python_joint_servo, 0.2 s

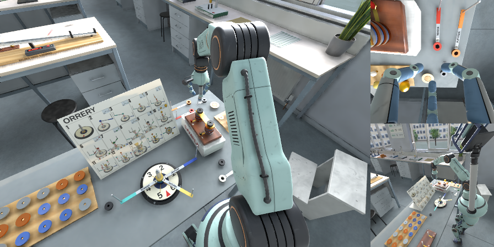R joints 24 40 74 2 60 6, 537 -253 981, -2 -2 -100, 86 -51 -1, 43, tips 0 -29 147, 25 15 147, -25 15 147. Torso joints 294. Base. Camera 35 168 1540, 52 -35 -78, -55 -84 0
arm.servo_j([0.427, 0.699, 1.298, 0.030, 1.049, 0.097])
arm.gripper.move(0.043)
arm.move_thumb(0.000, -0.029, 0.147)
arm.move_index(0.025, 0.015, 0.147)
arm.move_middle(-0.025, 0.015, 0.147)
torso.move(0.294)
base.move(0.000, 0.000, 0.000)

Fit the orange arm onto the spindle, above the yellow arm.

arm.servo_j([0.393, 0.843, 1.123, 0.034, 1.067, 0.130])
arm.move_index(0.025, 0.014, 0.146)
